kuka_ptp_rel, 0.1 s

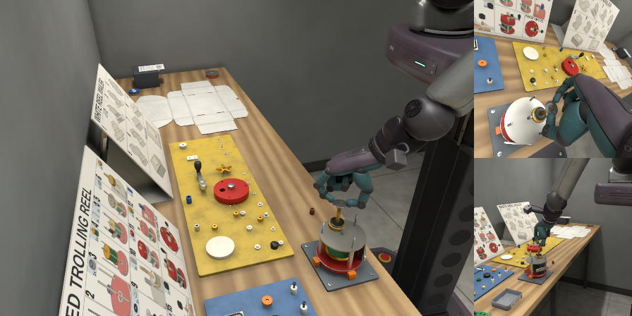R joints -90 70 -36 117 -12 9 123, 352 222 135, 3 4 -100, 80 -60 0, 12, tips 18 28 106, 18 66 109, 7 45 63, -10 43 56, -22 41 51. Torso joints 878. Base. Camera 629 773 614, -11 -84 -53, -99 15 -3

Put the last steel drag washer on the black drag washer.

PTP_REL {A1 0.00, A2 0.08, A3 0.02, A4 -0.03, A5 0.04, A6 -0.04, A7 0.02}
GRIP(0.0)
